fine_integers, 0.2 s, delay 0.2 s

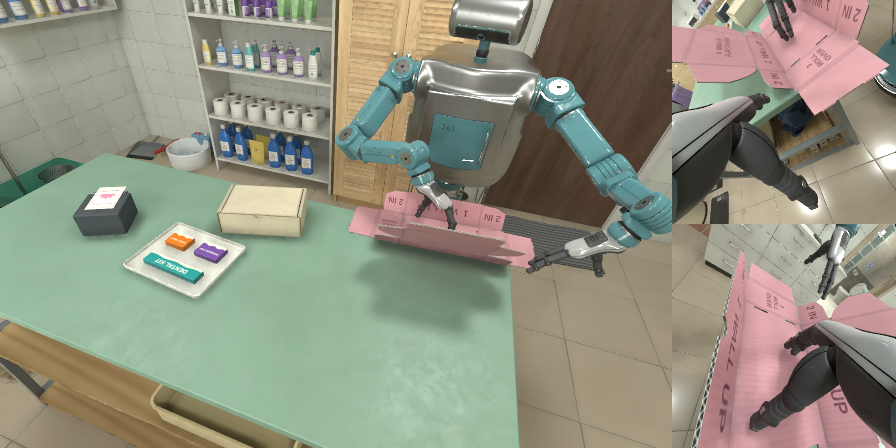R 492 2 807, 0 1 -100, 41 91 1, 96, tips 16 -12 123, 21 106 124, 4 106 125. L 588 360 837, -4 15 -99, -26 95 16, 96, tips 15 13 123, 27 -144 97, 4 -153 101. Base. Camera 1382 25 1465, -73 -28 -63, -38 92 3
49195,174,80657,-6511,-30662,-147,9600,1570,-1192,12295,2124,10598,12412,390,10606,12489,58760,36016,83667,4109,-30852,-2463,9600,1486,1269,12277,2667,-14383,9650,410,-15344,10140,0,0,0

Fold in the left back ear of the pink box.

50685,-329,80910,-156,-32994,-59,9600,1580,-1173,12301,2108,10510,12407,397,10613,12483,56665,36971,84055,3221,-30923,-2696,9600,1479,1268,12292,2676,-14379,9657,468,-15366,10120,4,3,2
